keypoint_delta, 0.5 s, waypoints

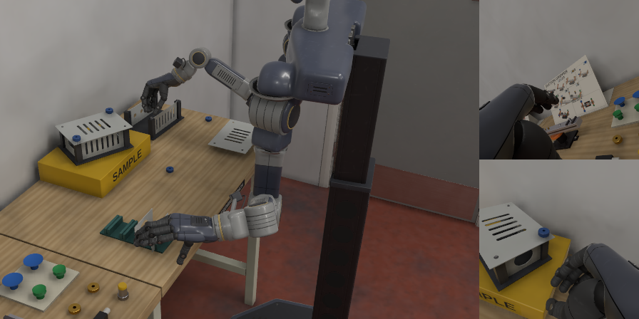R -255 993 1854, -24 87 -44, -92 -6 38, 15, tips 15 32 125, 21 62 125, 4 62 125, -12 62 122, -27 64 110. L -143 933 1090, -64 77 -5, 76 64 7, 96, tips 15 12 123, 21 -106 124, 4 -106 125, -13 -107 122, -28 -104 102. Base. Camera 2009, 2 54 84, 100 -4 0

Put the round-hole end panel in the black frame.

R519501312503497495510499491t500500500i500499500r500500500l500499500 L500500500500500499500500499
